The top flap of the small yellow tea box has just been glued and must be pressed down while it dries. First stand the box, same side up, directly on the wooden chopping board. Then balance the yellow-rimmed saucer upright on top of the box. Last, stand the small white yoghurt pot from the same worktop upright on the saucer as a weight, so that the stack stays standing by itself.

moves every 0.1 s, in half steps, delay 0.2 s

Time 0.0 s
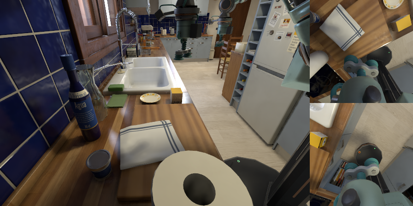C530 R591531458501600499570500571040e659452476 L521525364500600500570500571040e586446393

hold
L500508508
L502518523
L503534545
L505552566
L507562579
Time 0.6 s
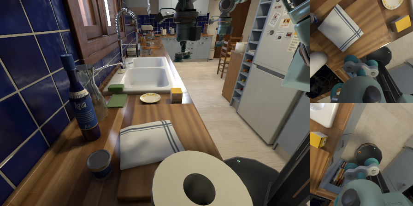C530 R591531458501600500570500571040e659452476 L521527367500600500570500571040e586447394

L508566585
L507568587
L506568585
L506566585
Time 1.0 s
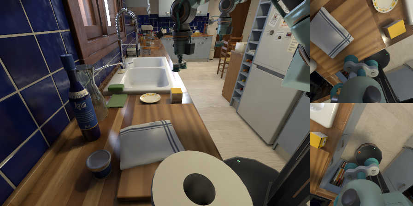C530 R591531458501600499570500571040e659452476 L522542386500600499570501571040e586453404

L508566585
L508568585
L506568585e487522512
L506566585e483516503
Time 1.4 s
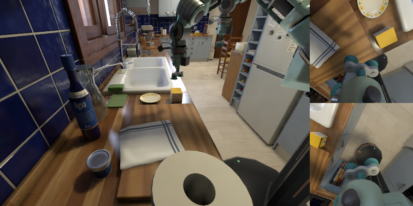C530 R591531458501600500570500571040e659452476 L524557404500600499570501571040e586461413

L504562580e482522507
L505552566e482524507
L503536547e488520508
L502520529e494514509
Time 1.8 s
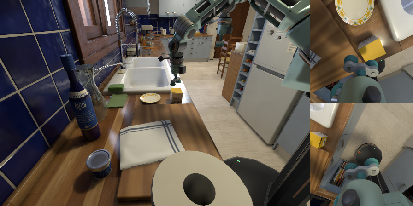C530 R591531458501600499570500571040e659452476 L525571422500600499570500571040e583467416

Le499506504
hold
hold
hold
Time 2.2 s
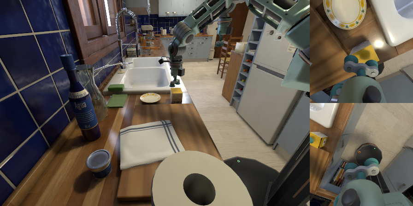C530 R591531458501600499570500571040e659452476 L525575428500600500570501571040e581470417

hold
L498514498
L497528493
L497538493
L499542496
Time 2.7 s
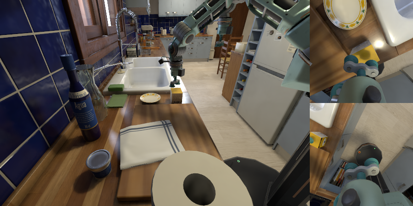C530 R591531458501600499570500571040e659452476 L525576427499600500570501571040e581471417

L500536498
L500524498
L500512498
hold
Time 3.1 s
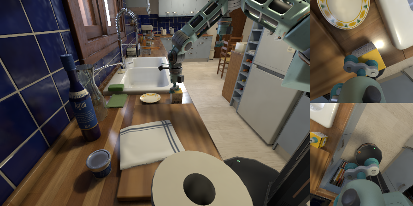C530 R591531458501600499570500571040e659452476 L525584426500600500570500571040e578476419

hold
L500502500500500498460
hold
hold
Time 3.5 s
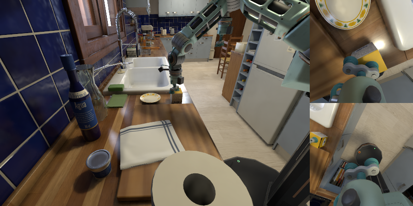C530 R591531458501600499570500571040e659452476 L524586426499600500570501571040e577477419

hold
hold
hold
L500500500
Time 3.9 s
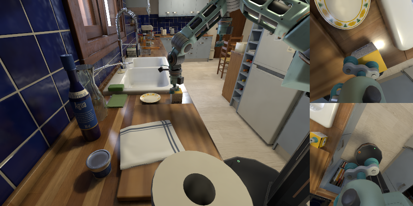C530 R591531458501600499570500571040e659452476 L525586426500600500570500571000e577477419

L500488500
L500472498
L494452491
L489440484497500504500
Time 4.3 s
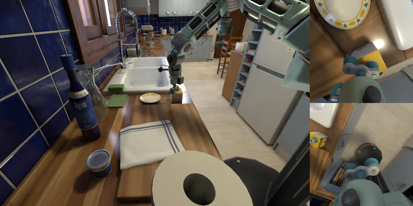C530 R591531458501600499570500571040e659452475 L525585426501600500570499571000e577476418

L484448478
L482468478
L488486487
L495496497
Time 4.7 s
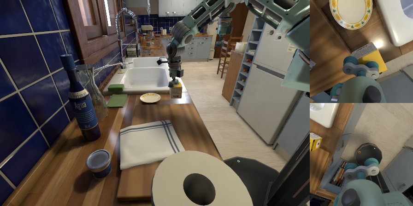C530 R591531458501600499570500571040e659452476 L522574423500600500570500572000e579469415

hold
hold
L490500488
L479500473
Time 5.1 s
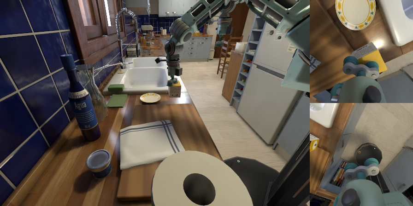C530 R591531458501600499570500571040e659452476 L521573421500600500570500571000e578468413

L466502456
L454504444e465512481
L446504434e456516473
L443504429e454516466
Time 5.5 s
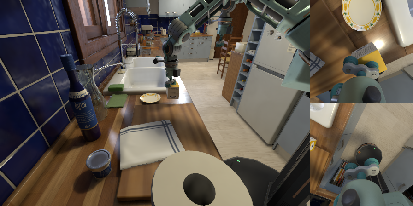C530 R591531458501600499570500571040e659452476 L517573416500600500570500571000e574469411

L443508429e452520464
L446514434e454524466
L461524451e463526478
L477530471e475526491
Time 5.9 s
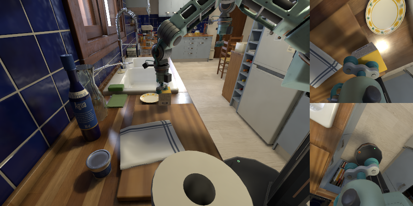C530 R591531458501600499570500571040e659452476 L504574401501600500570499571000e564472403

L490528488e486522499
L498522498e493518505
L502512500e498510508
L500504500499500504500e501504506
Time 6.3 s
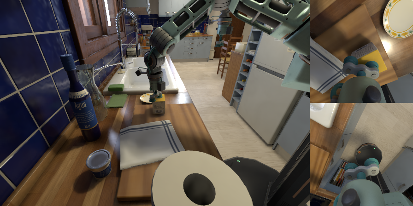C530 R591531458501600499570500571040e659452476 L498580393501600500570500571000e557477399

L500504500e499504504
Le501502504
hold
hold
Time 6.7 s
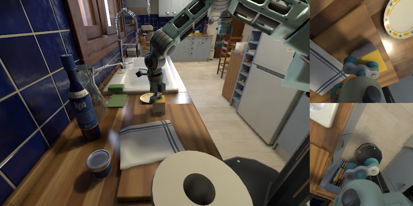C530 R591531458501600499570500571040e659452476 L498581394500600500570500571000e557478399

L500504500500500500530
hold
hold
hold
hold
